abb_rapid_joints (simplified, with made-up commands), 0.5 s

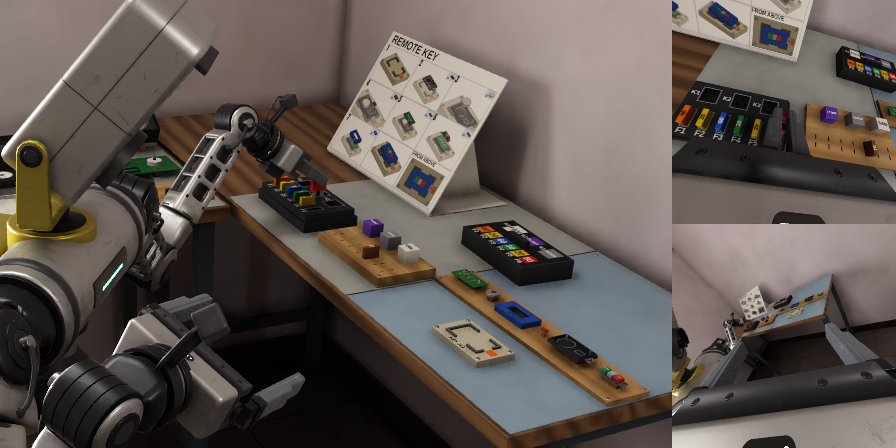R joints 26 48 36 121 -57 89 7, 327 -263 289, 38 91 -15, 83 -41 -37, 110. L joints -11 47 77 95 -133 83 -16, 258 743 100, 66 48 -58, 60 -80 0, 7. Torso joints 221. Base. Camera 502 -1175 792, -10 92 -37, 99 13 7
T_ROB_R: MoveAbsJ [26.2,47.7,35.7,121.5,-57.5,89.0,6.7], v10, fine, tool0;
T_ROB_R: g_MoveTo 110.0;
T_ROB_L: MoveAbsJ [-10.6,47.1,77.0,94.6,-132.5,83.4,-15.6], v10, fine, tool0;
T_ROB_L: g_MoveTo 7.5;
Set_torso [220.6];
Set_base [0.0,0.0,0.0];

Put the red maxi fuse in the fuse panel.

T_ROB_L: MoveAbsJ [-11.1,45.5,77.3,93.1,-132.5,81.2,-17.8], v40, fine, tool0;
T_ROB_L: g_MoveTo 0.4;
Set_base [-0.1,0.0,0.0];
